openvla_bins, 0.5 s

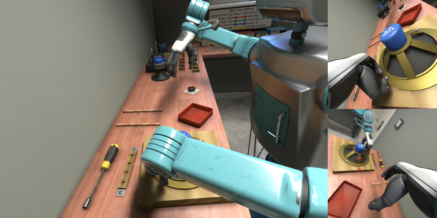R 73 -154 699, 10 84 53, -76 40 -50, 81, tips 15 -1 124, 21 94 126, 4 95 126. L -13 189 497, 9 85 52, 44 44 -78, 6, tips 17 -32 106, 18 -63 108, 7 -43 73. Base. Camera 1310, -10 -84 -53

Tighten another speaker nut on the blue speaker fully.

128 128 128 128 128 128 215 128 128 128 128 128 128 128 128 128 125 99 110 112 65 96 18 128 128 128 128 128 128 128 128 128 128 128 128
